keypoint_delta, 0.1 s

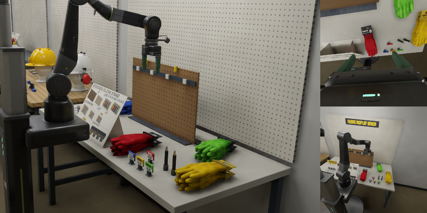R -36 287 1829, 0 100 0, 56 0 -83, 110. Base. Camera 718, 1 25 97, 100 -4 0

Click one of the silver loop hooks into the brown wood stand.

R500500500501500501501500501 B504511497
